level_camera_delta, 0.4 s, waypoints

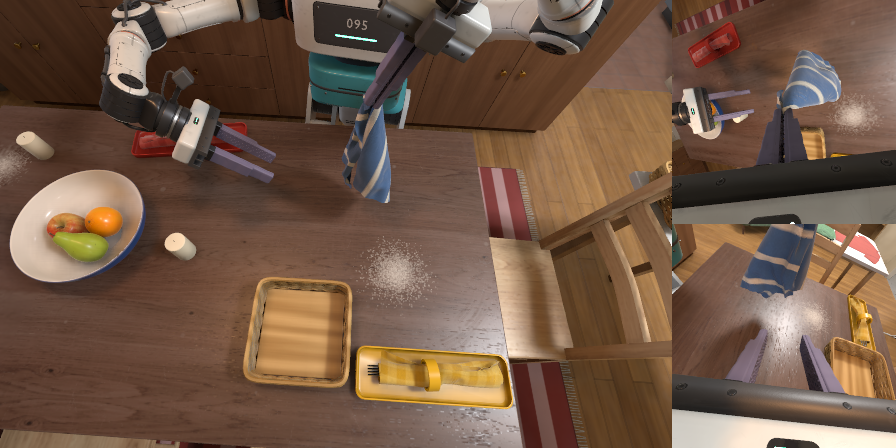R -134 534 384, 80 59 -9, 4 -20 -98, 50. L 67 356 390, -38 93 5, 92 38 -8, 3. Base. Camera 754, 2 90 43, 100 -2 0

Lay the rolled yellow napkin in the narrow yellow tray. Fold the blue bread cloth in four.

R507507505506490496500 L496503513502516502503 B500500500
